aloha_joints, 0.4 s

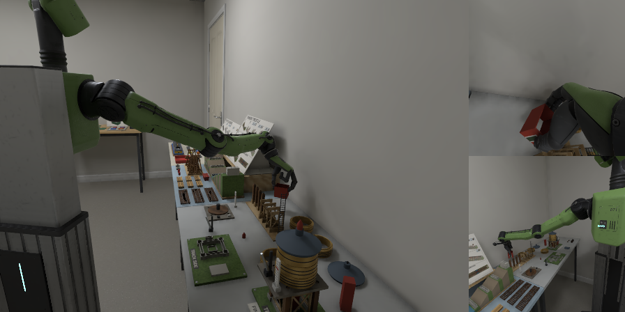R joints 37 53 38 -85 64, 371 -728 110, -22 5 -97, -26 -96 1, 52, tips 15 11 124, 24 77 125, 7 77 126, -10 42 56. Torso joints 731. Base. Camera -691 -619 524, 96 10 -26, 11 -99 3
[0.646, 0.920, 0.667, -1.485, 1.122, 0.54, 0.015, 0.011, 0.124, 0.024, 0.077, 0.125, 0.007, 0.077, 0.126, -0.010, 0.042, 0.056, 0.731, 0.000, 0.000, 0.000]

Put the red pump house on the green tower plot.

[0.643, 0.915, 0.653, -1.467, 1.127, 0.39, 0.016, 0.021, 0.124, 0.023, 0.072, 0.125, 0.006, 0.071, 0.124, -0.010, 0.042, 0.056, 0.778, 0.000, 0.000, 0.000]
